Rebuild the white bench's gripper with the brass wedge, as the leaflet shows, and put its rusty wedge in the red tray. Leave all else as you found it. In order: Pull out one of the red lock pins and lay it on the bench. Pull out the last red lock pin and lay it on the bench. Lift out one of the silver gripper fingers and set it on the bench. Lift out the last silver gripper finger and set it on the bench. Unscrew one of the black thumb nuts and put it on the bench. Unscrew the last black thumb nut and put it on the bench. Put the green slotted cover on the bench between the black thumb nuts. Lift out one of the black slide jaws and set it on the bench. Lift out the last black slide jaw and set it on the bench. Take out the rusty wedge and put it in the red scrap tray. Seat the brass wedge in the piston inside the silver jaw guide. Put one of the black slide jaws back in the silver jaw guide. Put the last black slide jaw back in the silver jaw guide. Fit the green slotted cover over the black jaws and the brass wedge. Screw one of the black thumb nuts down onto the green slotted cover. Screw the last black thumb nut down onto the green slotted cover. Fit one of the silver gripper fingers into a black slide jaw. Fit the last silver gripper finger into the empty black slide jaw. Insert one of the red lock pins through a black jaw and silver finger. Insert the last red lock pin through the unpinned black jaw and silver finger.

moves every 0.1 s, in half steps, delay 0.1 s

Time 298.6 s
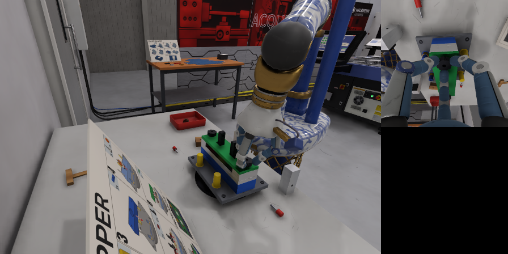C526 R533567345493599515404490525022t500481646i516510647m483509647e579490403

R500500500490612519500e527510487
R500500500490612519500
R500500500492612518500i494494497m508493496
R500500500493606516500t500504499i496495498m506495497
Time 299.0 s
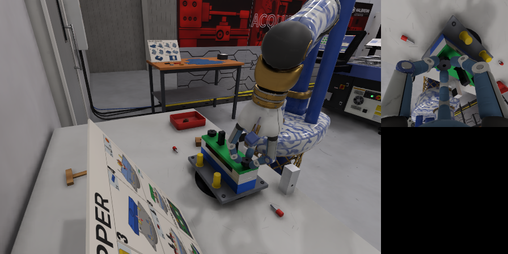C526 R533566345493599515464484592022t500481646i515511647m483509647e585492400

R500502500495566512500t500501499i499499499m502498499
R500502500499514503500t500499500i500501500m499500500
R500502500503456494500t500499500i501501500m498500500
R500502500506412487500t500498500i501501500m498500500
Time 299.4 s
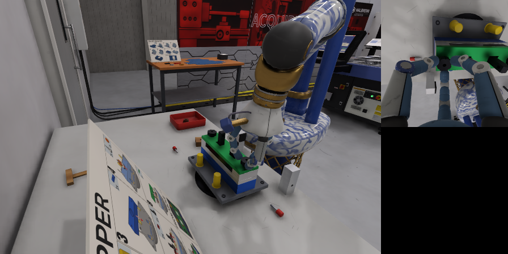C526 R533567345493599515501485599024t500480646i517511647m483510647e586493399

R498500501509392483500t500497500i502500500m497501500
R500500500509388483500t500497500i503501500m497502500
R498500501508388482500i504502500m497502500
R500500500508388482500i503501499m499501499e482492508
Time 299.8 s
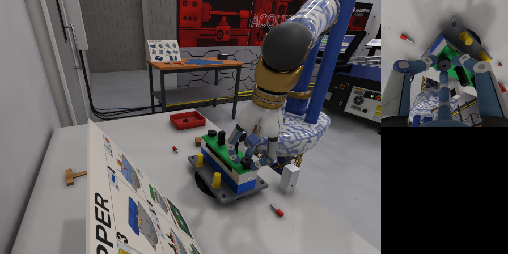C526 R533567345493599515427484567031t500477646i519513648m479511647e581490402

R500498500508388482500i501499499
R500500500508386482500
R498500501508388482500i500499500
R500500500509388483500
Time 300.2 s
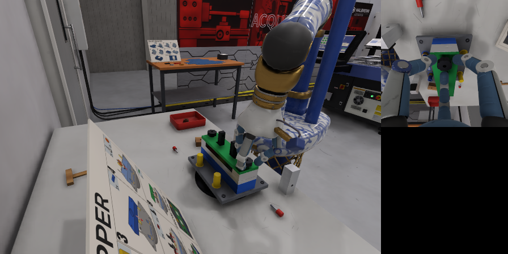C526 R533567345493599515400493501032t500476646i521513647m479512646e578489404

R502498499509388483500
R500500500508388482500
R498500501508390482500m501500500
R501500502508390482500
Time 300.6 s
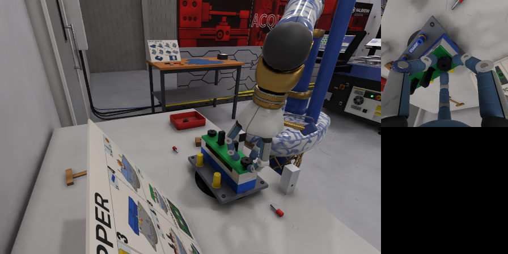C526 R533567345493599515431506427032t500476646i521512647m479512646e574488406

R500500500509388483500
R500500500509388483500
R500500500508388482500e485500506
R500500500508388482500
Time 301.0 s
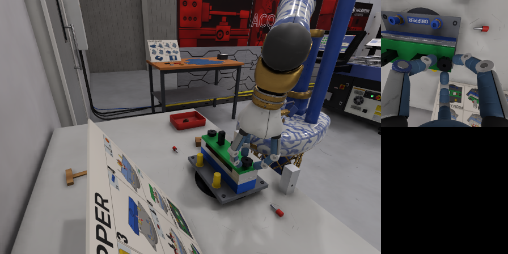C526 R533567345493599515517516403032t500476646i521512647m480512646e568487408

R500500500509388483500
R498500501509388483500
R501500502508388482500
R500500500508388482500
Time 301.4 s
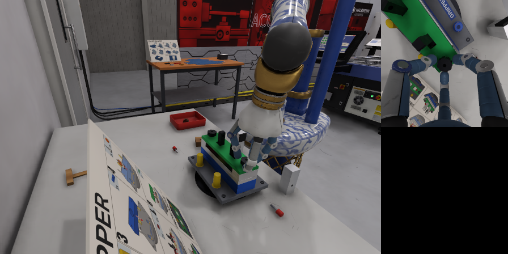C526 R533567345493599515578515439032t500476646i521512647m480512646e565487410

R500498500509388483500
R500500500509388483500t500502500i497498500m502499500
R500500500508390482500t500505500i495497500m504498500
R500500500506396483500
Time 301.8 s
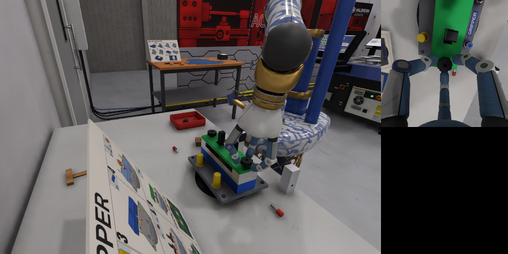C526 R533567345493599516598505517031t500477646i520512647m480512646e561488411

R500498500503434489500t500505500i495497500m504498500
R501498502502476496500t500505500i500499499m499500500
R500500500500496500500t500502499i496496498m504498499
Rt500505497i492494495m509496496
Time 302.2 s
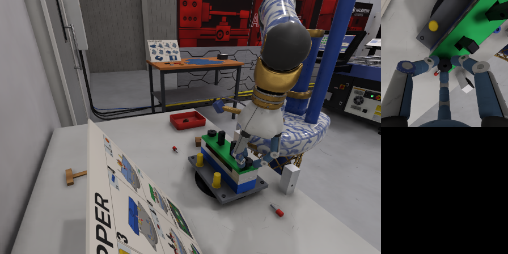C526 R533567345493599515578496562024t500481647i517511647m481510647e558488412

R501500502500500500500
R500500500500508500500m508497497
R500500500497546506500i493495497
R500498500495586515500
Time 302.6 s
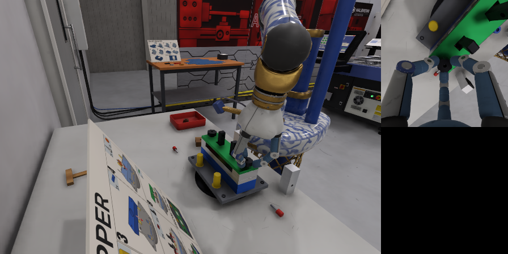C526 R533567345493599515579496561023t500481646i517510647m483509646e558488412

R500498500494608517500i492496497m506497497
R500498500492612518500
R499498503492612518500e527496491
R499498503492612518500
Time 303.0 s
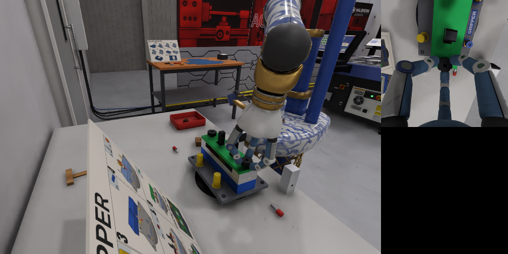C526 R533567345493599515600508494023t500481646i518509647m484510646e562488411

R500500500492612518500i491498497m506496497
R500500500492614518500
R500500500492612518500
R500500500492612518500
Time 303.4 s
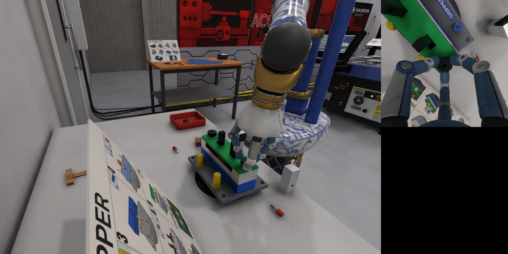C526 R533567345493599515553517417023t500481646i517509647m483510646e568487409

R500500500492612518500
R500500500492612518500
R500500500492612518500i492499497m506496497
R500500500492612518500
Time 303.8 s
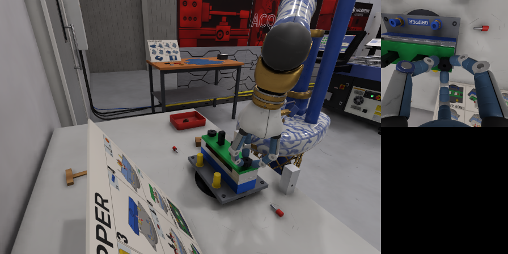C526 R533567345493599516484514402022t500481646i516509646m483510646e571488407

R499500498490612519500
R499500498490612519500
R498500501492612518500
R498502501491614517500e525508488
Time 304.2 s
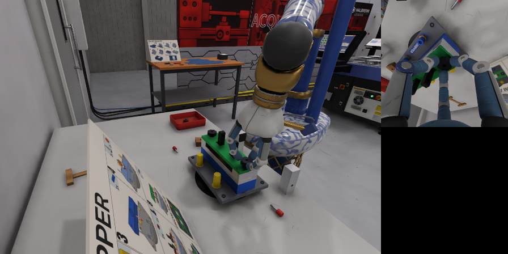C526 R533567345493599515416502445022t500481646i516510646m482508646e575488406

R498502501492614518500
R498500501492612518500
R497500499492612518500
R498500501492612518500i493496497m506498498
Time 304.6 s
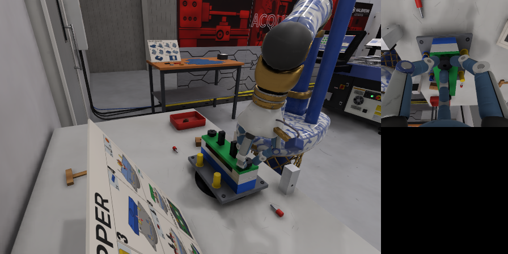C526 R533567345494599515407489534021t500482646i516511646m483508645e580490402

R498502501492612518500
R498502501492612518500
R498502501492612518500
R498502501492604518500t500504499i495497498m504499499
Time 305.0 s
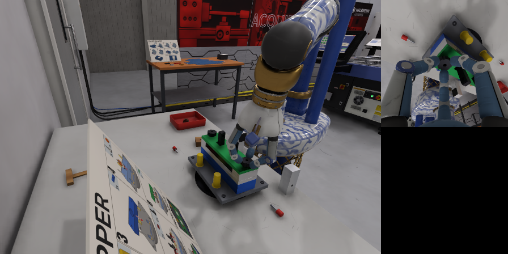C526 R533567345494599515454484587021t500481646i516510647m484508645e583492401

R498502501495566512500t500501500i498499500m501499500
R498504501499514503500t500499500i501501500m499500500
R498504501503456494500i502501500
R498504501508412486500t500498500i502501500m498501500
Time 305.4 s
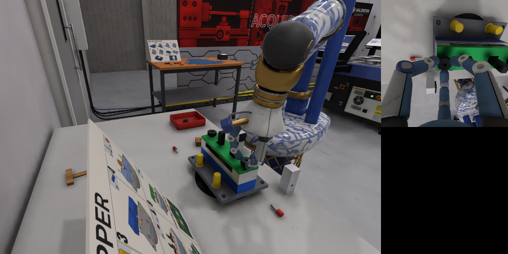C526 R533566345493599515500485599022t500481646i516511647m484509646e586493399

R498502501509390483500t500497500i503501500m498502500
R498500501508386482500e483490510
R500500500508388482500
R500500500508388482500
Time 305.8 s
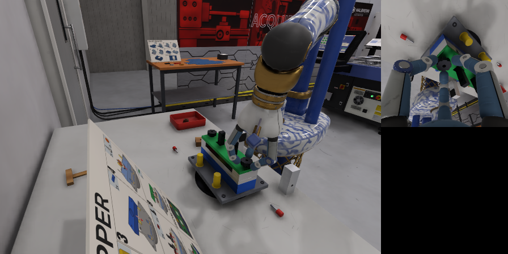C526 R533567345493599515434484574028t500477646i519512647m481510646e582491401

R500500500508388482500i501500500
R500498500508388482500m500501501
R500500500508388482500t500499500i501500500m499501501
R500500500508388482500
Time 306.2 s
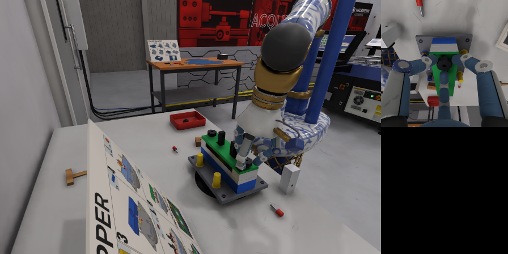C526 R533567345493599515400493501030t500477646i520512647m480511646e578489404

R500500500508388482500
R500500500509388483500
R500500500509388483500
R501500502508390482500m499501500
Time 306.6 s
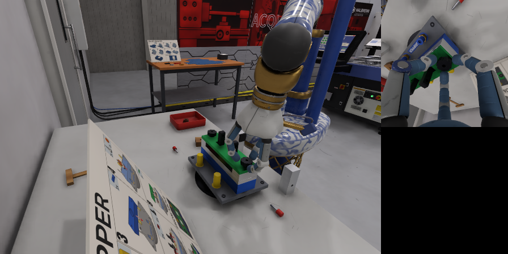C526 R533567345493599515432506427031t500476646i520512647m480511647e573488406

R500498500508390482500
R500498500508388482500e485498506
R500500500508388482500
R500502500509388483500
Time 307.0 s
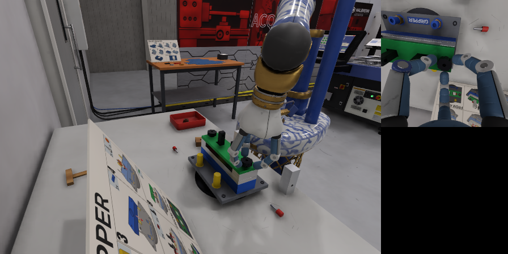C526 R533567345493599515508516402032t500476646i520512647m479512647e569487408

R500500500509388483500
R501500502508388482500
R501500502508388482500
R498500501508388482500
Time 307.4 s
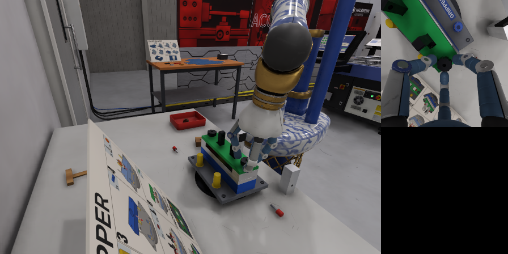C526 R533567345493599515579515440032t500476646i520512647m479512647e565487410

R500500500509390483500
R500500500508388482500t500502500i497498500m502499500
R500500500508388482500t500505500i496497500m504498500
R500498500507396484500i496497500m504498500
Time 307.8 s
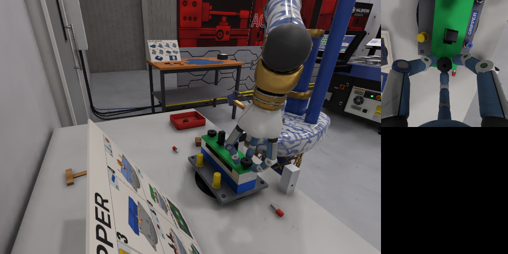C526 R533567345493599516598504518031t500477646i520512647m479512647e561488411

R500498500504434491500t500505500i499500500m504497500
R500500500500476496500t500499500m504497500
R500500500499496498500t500502499i497498499m503499499
Rt500505498i492495497m506497497
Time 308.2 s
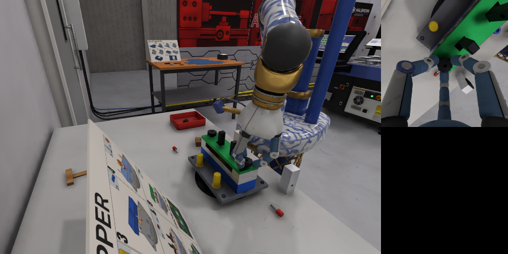C526 R533567345493599515578496563025t500480647i518511647m482510647e558488412

R500500500501508502500t500504499i494496498m504499498
R500500500498546508500
R500500500494588513500
R501500502491608517500t500504498i493497497m504497498e526494492
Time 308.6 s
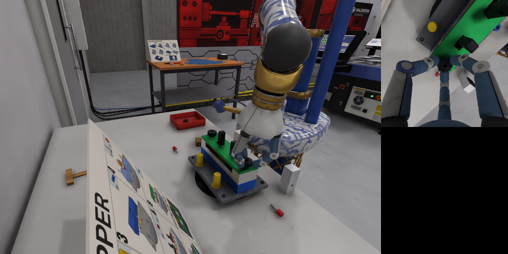C526 R533567345493599515585498552023t500481647i518509647m483510647e559488412

R500500500492612518500t500505498m505496498
R502500499492612518500i492498497m505495497
R500500500492612518500t500506498m506494497
R500500500492612518500i491499497m505494497
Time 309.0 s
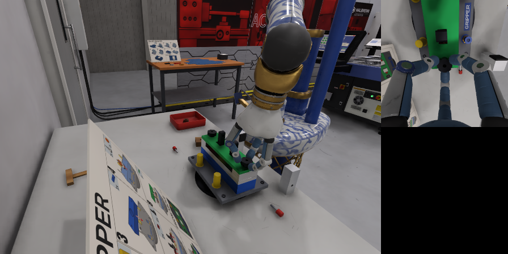C526 R533567345493599515596511474023t500481647i518508647m484511646e563487410

R499500498492614518500i492500497
R499500498491612517500t500506497
R499500498491612517500
R497500499492612518500
